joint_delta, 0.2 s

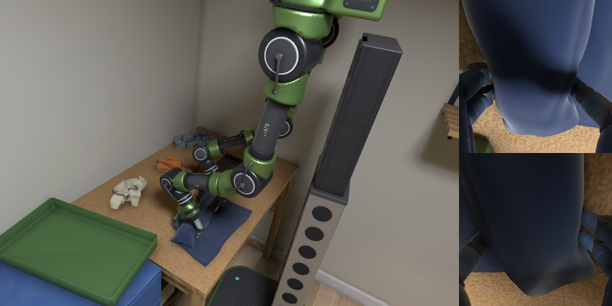R joints -27 3 64 24 -103 33, 324 -46 22, -4 1 -100, 99 -14 -5, 87, tips 0 -53 145, 12 51 146, -12 52 147. L joints -10 -1 68 2 -111 2, 329 172 20, -6 0 -100, -99 14 6, 56, tips 0 38 145, 12 -35 147, -12 -34 146. Torso joints 838. Base. Camera -36 956 939, 25 -81 -52, -92 -37 13

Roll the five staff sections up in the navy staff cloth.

R500500499500500500499t500500500i500500500m500500500 L499510488500496501497t500499500i500501500m500502500 B500500500
